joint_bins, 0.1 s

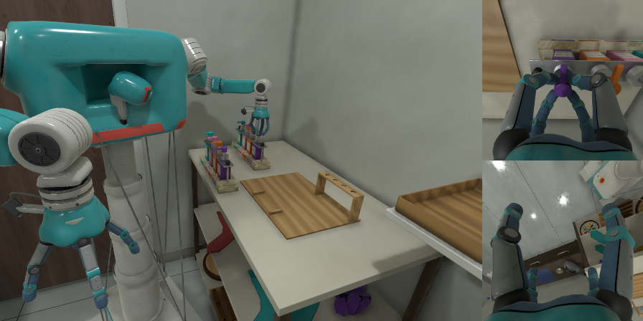R joints 68 46 -69 92 -100 86 148, 485 -201 215, 0 0 -100, 0 100 0, 126, tips 0 -73 123, 72 0 123, 0 72 123, -72 0 123. L joints -54 40 51 113 66 -93 -4, 24 638 172, 0 0 -100, -90 -44 0, 23, tips 0 19 122, 18 0 123, 0 -18 123, -18 0 122. Torso joints 583. Base. Camera 867 -232 542, -68 62 -40, 66 75 4

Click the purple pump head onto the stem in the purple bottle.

128 128 128 128 128 128 128 255 128 128 128 128 128 128 128 128 128 128 128 128 128 128 128 128 128 128 128 74 128 131 129 132 128 128 128 124 128 125 128 129 128 128 128 128
